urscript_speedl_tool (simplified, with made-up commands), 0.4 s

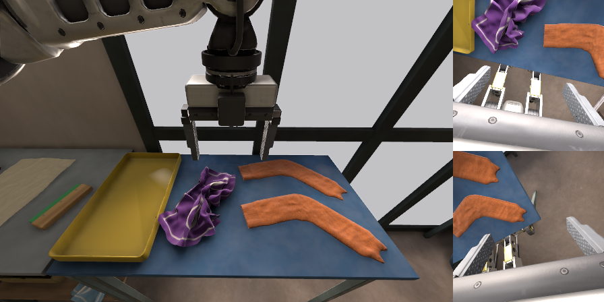R 497 188 201, -8 100 5, 95 9 -31, 110. L 6 177 216, 0 100 0, 100 0 0, 110. Base. Head 0 39. Camera 482, 0 63 78, 100 0 0

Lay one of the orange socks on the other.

right: speedl(in_tool([0.046, 0.033, 0.202, 0.14, -0.04, 0.61]), a=5)
right: rq_move(0)
left: speedl(in_tool([0.000, 0.000, 0.000, 0.00, 0.00, 0.00]), a=5)
left: rq_move(0)
set_base([0.000, 0.000, 0.000])
set_head([0.00, 0.00])
